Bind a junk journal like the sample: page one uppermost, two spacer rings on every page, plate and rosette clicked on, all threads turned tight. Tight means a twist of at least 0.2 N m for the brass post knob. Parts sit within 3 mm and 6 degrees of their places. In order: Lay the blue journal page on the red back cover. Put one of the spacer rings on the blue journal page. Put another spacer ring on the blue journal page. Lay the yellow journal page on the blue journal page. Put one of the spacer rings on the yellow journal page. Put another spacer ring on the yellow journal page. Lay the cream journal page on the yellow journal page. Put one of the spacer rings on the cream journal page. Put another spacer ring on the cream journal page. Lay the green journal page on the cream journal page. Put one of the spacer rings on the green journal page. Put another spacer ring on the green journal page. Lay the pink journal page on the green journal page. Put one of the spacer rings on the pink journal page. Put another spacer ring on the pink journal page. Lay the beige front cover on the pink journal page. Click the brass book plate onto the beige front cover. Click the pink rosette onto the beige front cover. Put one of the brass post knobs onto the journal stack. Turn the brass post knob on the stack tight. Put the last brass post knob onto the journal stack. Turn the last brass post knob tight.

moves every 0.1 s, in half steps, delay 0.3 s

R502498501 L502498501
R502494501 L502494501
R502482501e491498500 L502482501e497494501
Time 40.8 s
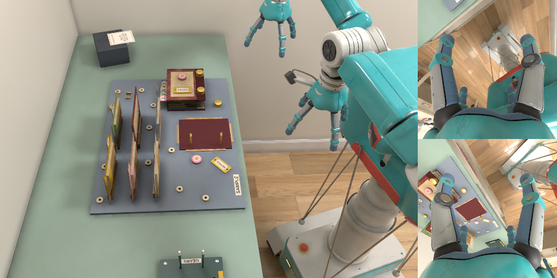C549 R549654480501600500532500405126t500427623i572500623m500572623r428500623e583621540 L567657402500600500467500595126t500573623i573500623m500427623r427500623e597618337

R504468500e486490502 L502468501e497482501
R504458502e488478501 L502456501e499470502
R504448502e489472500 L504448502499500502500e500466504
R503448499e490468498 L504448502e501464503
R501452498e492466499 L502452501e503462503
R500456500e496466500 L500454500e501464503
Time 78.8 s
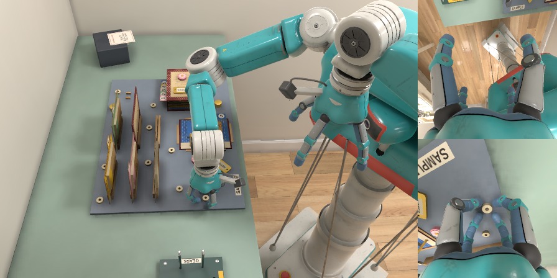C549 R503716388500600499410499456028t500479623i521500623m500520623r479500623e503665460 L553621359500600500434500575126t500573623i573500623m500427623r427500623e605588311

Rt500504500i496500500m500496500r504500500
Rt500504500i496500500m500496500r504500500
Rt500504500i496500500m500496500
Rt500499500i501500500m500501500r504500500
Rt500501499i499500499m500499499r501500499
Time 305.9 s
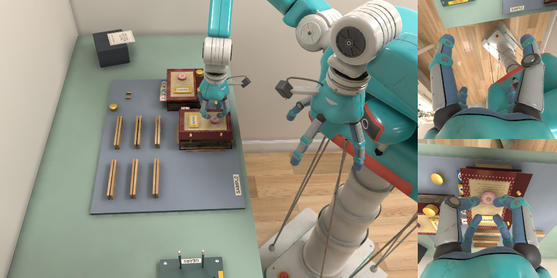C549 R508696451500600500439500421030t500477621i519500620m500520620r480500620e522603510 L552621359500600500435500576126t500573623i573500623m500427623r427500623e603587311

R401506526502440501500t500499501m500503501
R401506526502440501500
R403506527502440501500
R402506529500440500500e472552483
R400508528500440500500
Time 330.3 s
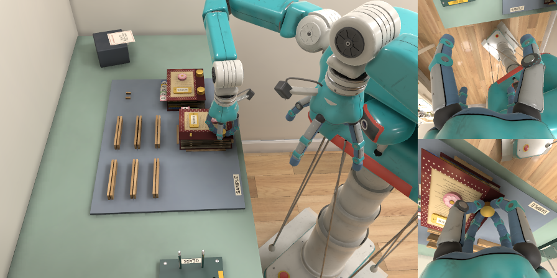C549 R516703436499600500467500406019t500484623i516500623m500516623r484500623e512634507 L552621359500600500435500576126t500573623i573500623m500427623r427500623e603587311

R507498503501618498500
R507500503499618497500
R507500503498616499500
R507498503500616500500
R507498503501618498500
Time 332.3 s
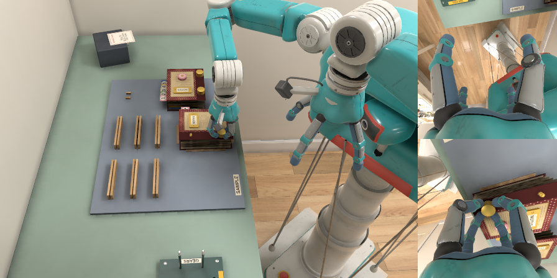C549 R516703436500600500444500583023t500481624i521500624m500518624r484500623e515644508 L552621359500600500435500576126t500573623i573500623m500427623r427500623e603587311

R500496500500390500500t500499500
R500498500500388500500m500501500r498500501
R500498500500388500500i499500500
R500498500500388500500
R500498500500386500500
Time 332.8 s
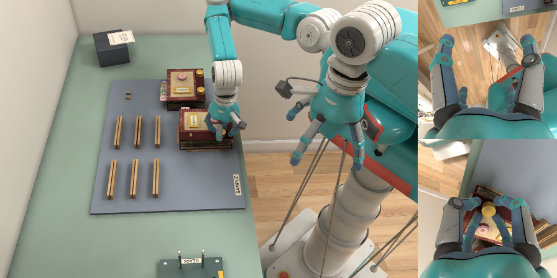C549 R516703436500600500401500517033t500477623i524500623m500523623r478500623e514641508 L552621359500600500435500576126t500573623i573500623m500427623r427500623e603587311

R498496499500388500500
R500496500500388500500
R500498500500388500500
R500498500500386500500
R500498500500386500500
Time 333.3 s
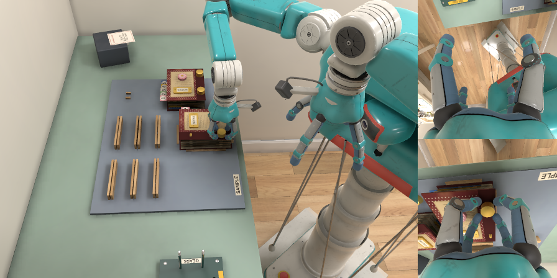C549 R516703436500600500435500424033t500477624i523500623m500523623r477500623e513637507 L552621359500600500435500576126t500573623i573500623m500427623r427500623e603587311

R500498500500388500500
R500498500500388500500
R500496500500388500500
R500496500500388500500
R500498500500388500500
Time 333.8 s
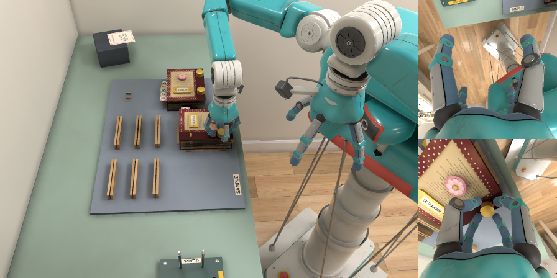C549 R516703436500600500533500406033t500477624i523500623m500523623r477500623e512634506 L552621359500600500435500576126t500573623i573500623m500427623r427500623e603587311

R500498500500386500500
R502498501500386500500
R500496500500388500500
R500496500500388500500
R500498500500388500500
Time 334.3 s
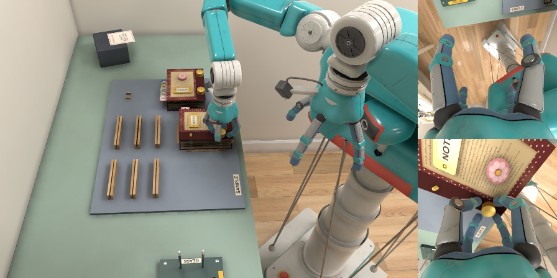C549 R515703435500600500598500481033t500477624i523500623m500523623r477500623e511631505 L552621359500600500435500576126t500573623i573500623m500427623r427500623e603587311

R500498500499388502500
R500498500499388502500
R500498500502386501500
R500498500502394501500
R500496500500434500500
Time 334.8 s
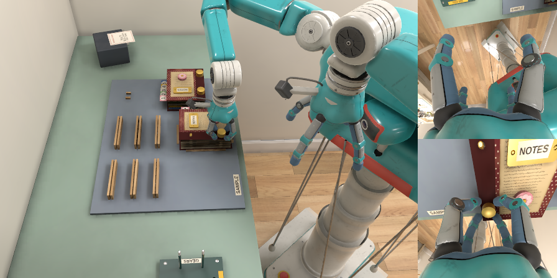C549 R515703435500600500567500575033t500477624i523500623m500523623r477500623e511630505 L552621359500600500435500576126t500573623i573500623m500427623r427500623e603587311

R501496503500476500500
hold
hold
R505500502500508500500t500505500i496500500m500497501r505500500
R509500504500516500500t500506500i495500500m500496501r506500500
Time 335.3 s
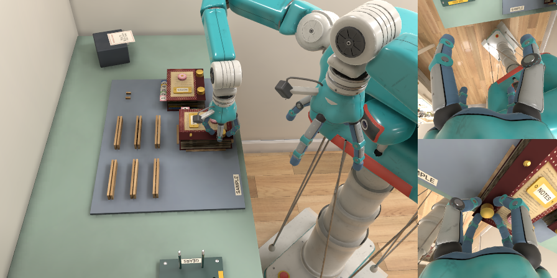C549 R515703435500600500512500599033t500477624i523500623m500523623r477500623e510629504 L552621359500600500435500576126t500573623i573500623m500427623r427500623e603587311

R507498503500516500500t500506500i495500500m500495500r506500500
R503498503500514500500t500506500i495500500m500494500r506500500
R501498503500514500500t500501500i494500500m500494500r506500500
R501498503500518500500t500501499i499500500m500494500r506500500
R501498503500528500500t500505498i495500498m500496498r505500498
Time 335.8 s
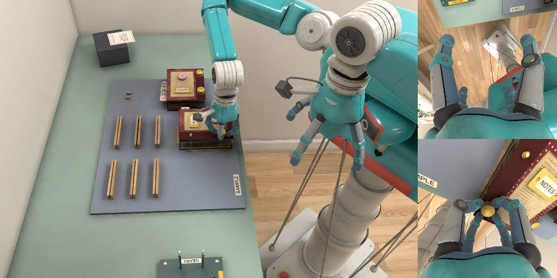C549 R516703436500600500522500598023t500483624i519500624m500519623r483500624e511629505 L552621359500600500435500576126t500573623i573500623m500427623r427500623e603587311

R502498501500544500500t500511495i489500494m500490494r511500494
R500498500500572500500t500515493i482500490m500485491r517500490
R499498502498598499500t500515493i481500490m500484491r517500490
R501498503497610501500i482500491
R501498503500612500500
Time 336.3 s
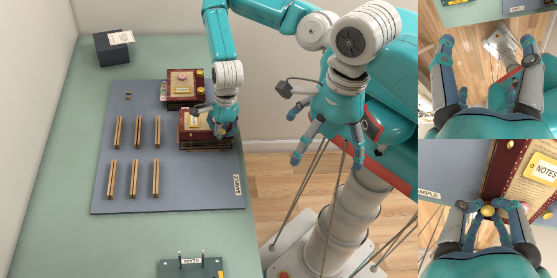C549 R516703436500600500549500587020t500483624i518500624m500516623r485500624e511629505 L552621359500600500435500576126t500573623i573500623m500427623r427500623e603587311

R501498503500612500500
R501498503500612500500
R503498503500612500500
R503498503500612500500
R504498502500612500500
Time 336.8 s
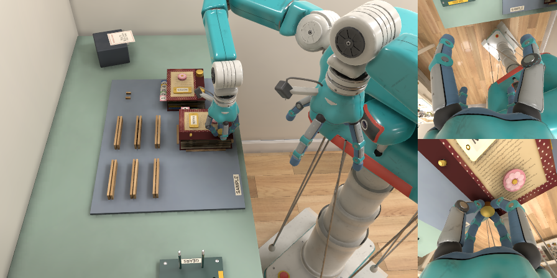C549 R516703436500600500600500505019t500484624i517500623m500516623r485500623e511630505 L552621359500600500435500576126t500573623i573500623m500427623r427500623e603587311

R504498502500612500500
R504498502498612499500
R504498502498612499500
R504498502501612498500t500513493i484499492r518499490
R504498502501612498500
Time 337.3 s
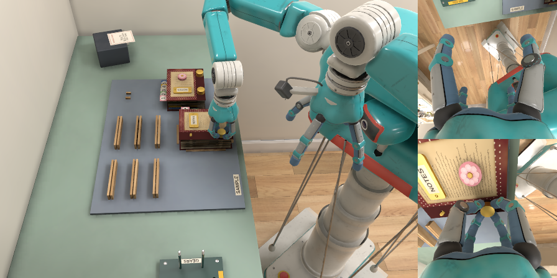C549 R516703436499600500556500417019t500484624i517500623m500516623r485500623e512633506 L552621359500600500435500576126t500573623i573500623m500427623r427500623e603587311

R504498502498612499500
R504498502497612501500
R504498500500612500500
R504498500500612500500
R503498499500612500500
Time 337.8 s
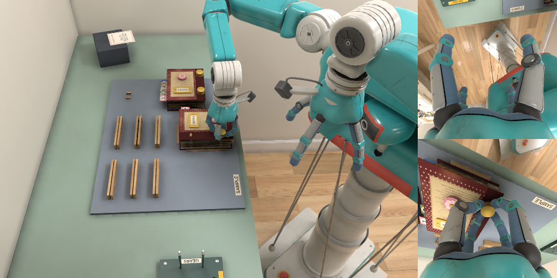C549 R516703436500600500457500410019t500484623i517500623m500516623r485500623e512635507 L552621359500600500435500576126t500573623i573500623m500427623r427500623e603587311

R503498499498612499500
R503498499498612499500
R503498499500612500500t500513494i483499492r518499490
R502498501500612500500
R502498501499612502500
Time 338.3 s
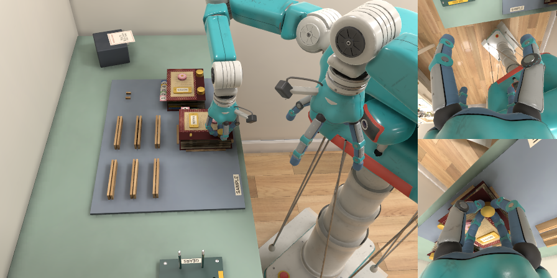C549 R516703436500600500400500491019t500484623i517500623m500516623r485500623e513639507 L552621359500600500435500576126t500573623i573500623m500427623r427500623e603587311

R502498501499612502500
R502498501500604500500i483499491r517499491e508528501
R500498500500566500500
hold
Ri483499491r517499491
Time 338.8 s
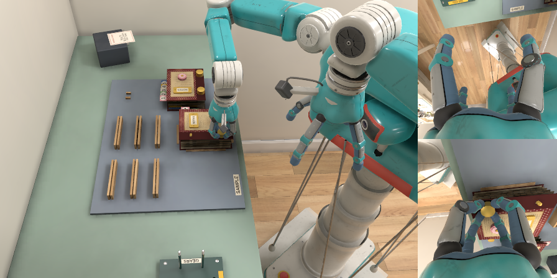C549 R516703436500600500441500580019t500484624i517500623m500516623r485500623e515643508 L552621359500600500435500576126t500573623i573500623m500427623r427500623e603587311

R502498501500500500500i483499491r517499490
Ri483499491r517499491
R500498500500498500500t500510495i487499493m500488494r513499493
R500498500500492500500t500503498i495500498m500496498r505500498
R500498500500486500500t500499500i501500500m500501500r499500500
R500498500500482500500t500498500i502500500m500502500r498500500
R500498500500478500500t500497500i503500500m500503500r497500500
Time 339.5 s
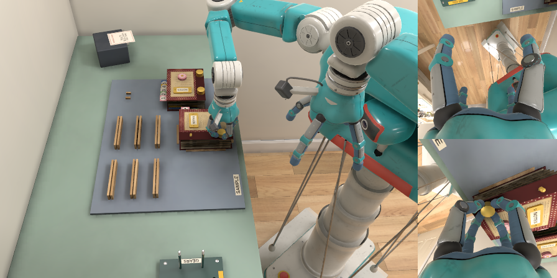C549 R516703436500600500457500590019t500484624i517500623m500516623r485500623e515646508 L552621359500600500435500576126t500573623i573500623m500427623r427500623e603587311

R502498501500470500500t500496500i504500500m500504500r496500500
R501498503500454500500t500494500i505500500m500506500r494500500
R501498503500424500500t500496500i503500500m500503500
R502498501500398500500
R501496498500386500500r499500500
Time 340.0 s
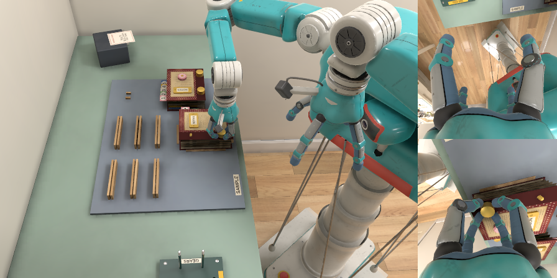C549 R516703436500600500441500580026t500480624i520500623m500520623r481500624e515645508 L552621359500600500435500576126t500573623i573500623m500427623r427500623e603587311

R500496500500382500500
R502498501500382500500
R502498501500382500500
R502498501500382500500
R500496500500382500500
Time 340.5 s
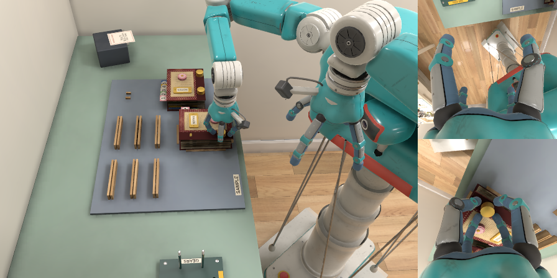C549 R516703436500600500400500503033t500476624i523500623m500523623r477500624e514640507 L552621359500600500435500576126t500573623i573500623m500427623r427500623e603587311

R502496501500382500500
R502498501500382500500
R499498502500382500500
R500498500500382500500
R502498501500382500500
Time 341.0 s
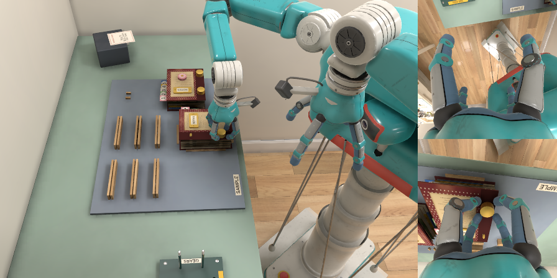C549 R516703436500600500451500413033t500476624i523500623m500523623r477500624e512636507 L552621359500600500435500576126t500573623i573500623m500427623r427500623e603587311

R502498501502382501500
R500496500502382501500
R502496501500382500500
R502498501500382500500
R502498501500382500500
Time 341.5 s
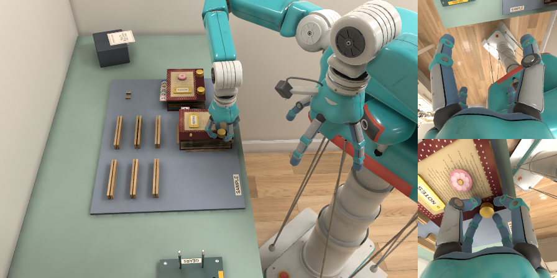C549 R516703436500600500554500416033t500476624i523500623m500523623r477500624e512633506 L552621359500600500435500576126t500573623i573500623m500427623r427500623e603587311

R502498501500382500500
R500498500500382500500
R500498500500382500500
R501496503500382500500
R501496503500382500500
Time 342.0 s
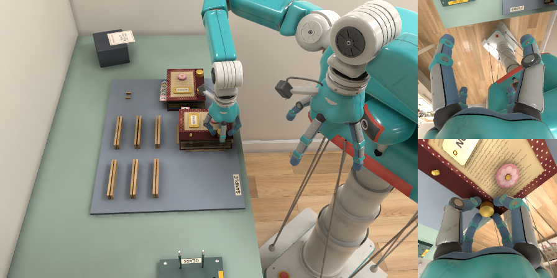C549 R516703436500600500600500509033t500476624i523500623m500523623r477500624e511631505 L552621359500600500435500576126t500573623i573500623m500427623r427500623e603587311

R502498501500390500500
R500498500500430500500
R500498500500474500500
R502498501
hold
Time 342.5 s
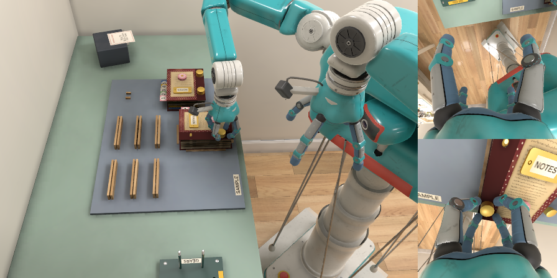C549 R516703436500600500540500592033t500476624i523500623m500523623r477500624e511629505 L552621359500600500435500576126t500573623i573500623m500427623r427500623e603587311

Rt500506500i495500500m500496500r505500500
R502496501500508500500m500495500r506500500
R502496501500514500500t500506500i494500500m500495500r506500500
R502496501500516500500t500507500i494500500m500495500r506500500
R502498501500516500500t500501499i499500499m500495500r506500499
R502498501500514500500i499500499m500495500r507500499
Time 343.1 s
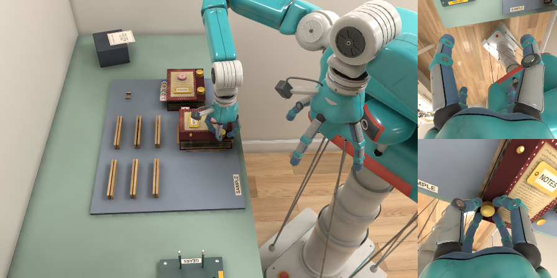C549 R516703436500600500532500595025t500481624i520500623m500520623r481500624e511628505 L552621359500600500435500576126t500573623i573500623m500427623r427500623e603587311

R501498503500516500500t500508496i490500496m500493496r508500496
R501498503499528502500t500516493i480500491m500484491r517500491
R499498502499544502500t500519491i476500487m500480488r520500487
R502498501500574500500t500520490i475500486m500478487r523500486
R501496503500602500500t500521488i473500483m500476484r525500483
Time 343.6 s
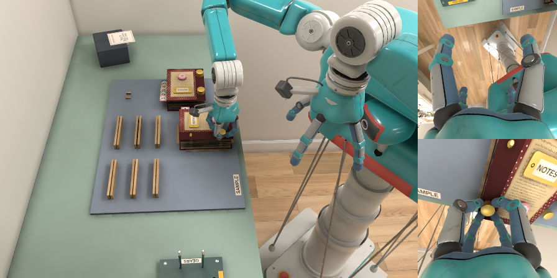C549 R516703436500600500544500590021t500482624i519500624m500516624r485500624e511629505 L552621359500600500435500576126t500573623i573500623m500427623r427500623e603587311

R501496503500616500500t500522487i471500481m500474482r527500481
R501498503500618500500
R501498503500618500500m500474483
R503498503500618500500
R503498503500618500500
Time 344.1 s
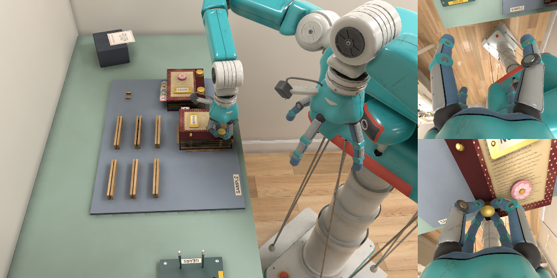C549 R516703436500600500597500526018t500484624i517500623m500515622r485500623e511630505 L552621359500600500435500576126t500573623i573500623m500427623r427500623e603587311

R503498503500616500500
R503498503498616499500
R504498502498618499500
R504498502500618500500
R504498502500618500500
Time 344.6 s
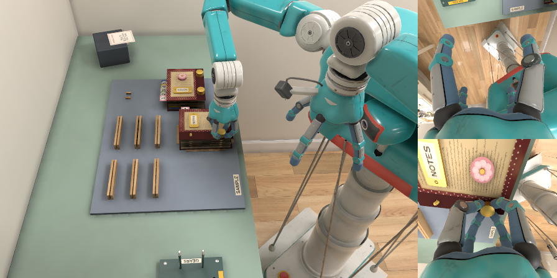C549 R516703436499600500569501427018t500484624i517500623m500515622r485500623e512633506 L552621359500600500435500576126t500573623i573500623m500427623r427500623e603587311

R504496502498618499500
R504496502498618499500
R504498502498618499500
R504498500498618499500
R504496500500618500500
